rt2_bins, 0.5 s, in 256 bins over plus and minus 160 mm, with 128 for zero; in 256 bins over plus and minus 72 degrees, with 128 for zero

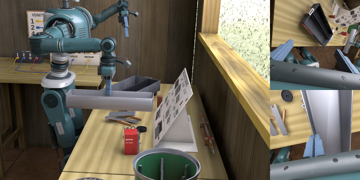R 337 -570 221, 0 0 -100, -2 -100 0, 2. L 356 289 359, 18 -64 -74, 2 -76 66, 110. Base. Camera 508 -2014 705, -4 95 -31, 100 5 2

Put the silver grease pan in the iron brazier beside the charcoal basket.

0 132 153 125 128 128 152 255 128 128 128 128 128 128 0 128 128 128
